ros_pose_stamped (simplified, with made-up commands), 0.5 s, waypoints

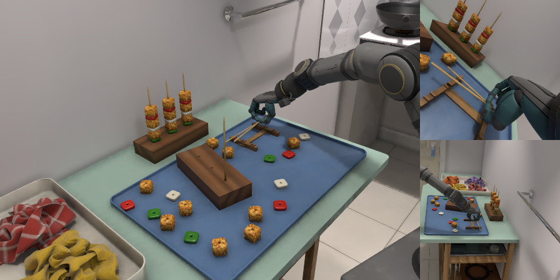R 648 25 43, 11 14 -98, 95 27 15, 0, tips 15 31 90, 17 42 92, 6 36 57. Base. Camera -141 634 578, 75 -42 -51, -51 -86 -5
pose: {position: {x: 0.6480, y: 0.0251, z: 0.0430}, orientation: {x: 0.595, y: 0.798, z: 0.089, w: 0.003}}
gripper: {position: 0.0000}
thumb: {thumb_x: 0.0147, thumb_y: 0.0310, thumb_z: 0.0904}
index: {index_x: 0.0169, index_y: 0.0425, index_z: 0.0917}
middle: {middle_x: 0.0055, middle_y: 0.0365, middle_z: 0.0566}
base: {forward: 0.0000, left: 0.0000, turn_left: 0.000}

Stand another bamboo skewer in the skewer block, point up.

pose: {position: {x: 0.6453, y: 0.1566, z: 0.1717}, orientation: {x: 0.541, y: 0.810, z: -0.123, w: 0.190}}
gripper: {position: 0.0004}
thumb: {thumb_x: 0.0149, thumb_y: 0.0336, thumb_z: 0.0888}
index: {index_x: 0.0167, index_y: 0.0398, index_z: 0.0897}
middle: {middle_x: 0.0055, middle_y: 0.0365, middle_z: 0.0570}
base: {forward: 0.0001, left: -0.0002, turn_left: 0.000}
